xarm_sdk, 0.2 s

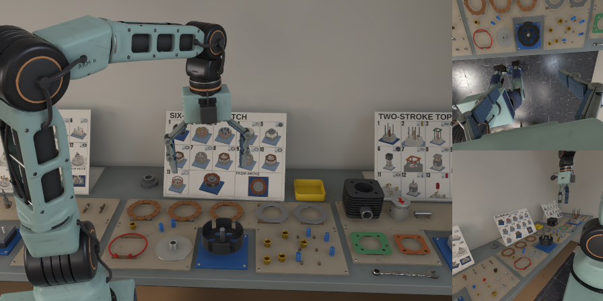R 211 -284 358, 0 0 -100, 0 -100 0, 138. Base. Camera -591 -215 824, 88 -12 -47, -14 -99 -2
arm.set_servo_cartesian([210.8, -283.6, 357.7, 179.9, 0.0, 0.0])
arm.set_gripper_position(850)
base.move(0.0, 0.0, 0.0)

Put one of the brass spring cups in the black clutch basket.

arm.set_servo_cartesian([211.0, -284.2, 357.5, 180.0, 0.0, 0.0])
base.move(-1.7, -26.4, -2.3)
